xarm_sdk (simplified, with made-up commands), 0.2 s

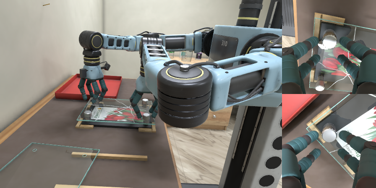R 569 -62 818, 0 0 -100, -80 59 0, 33, tips 19 -25 131, 19 25 131, -19 24 131, -19 -24 131. L 361 48 818, 0 0 -100, 99 16 0, 34, tips 19 25 131, 19 -25 131, -19 -24 131, -19 24 131. Base. Camera 409 670 1118, -4 -94 -35, -100 2 7
right.set_servo_cartesian([569.4, -61.9, 818.3, 180.0, -0.3, -126.5])
right.set_gripper_position(253)
right.move_thumb(18.8, -24.9, 130.6)
right.move_index(18.6, 24.5, 131.1)
right.move_middle(-18.6, 24.4, 130.7)
right.move_ring(-18.6, -23.9, 131.0)
left.set_servo_cartesian([361.5, 47.8, 817.9, 179.9, -0.1, 99.4])
left.set_gripper_position(257)
left.move_thumb(18.7, 25.0, 131.4)
left.move_index(18.6, -24.9, 130.9)
left.move_middle(-18.6, -24.5, 131.1)
left.move_ring(-18.6, 24.5, 131.1)
base.move(0.0, 0.0, 0.0)

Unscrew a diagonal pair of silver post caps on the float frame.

right.set_servo_cartesian([575.8, -71.4, 818.8, 180.2, -0.3, -162.0])
right.move_thumb(18.8, -24.9, 130.5)
right.move_index(18.6, 24.4, 131.2)
right.move_middle(-18.6, 23.7, 130.6)
right.move_ring(-18.6, -24.2, 131.1)
left.set_servo_cartesian([350.9, 49.3, 817.9, 180.0, 0.0, 64.5])
left.set_gripper_position(256)
left.move_thumb(18.7, 25.0, 131.5)
left.move_index(18.6, -24.6, 130.9)
left.move_middle(-18.6, -24.4, 131.2)
left.move_ring(-18.6, 24.4, 131.2)
base.move(-0.1, 0.1, 0.0)
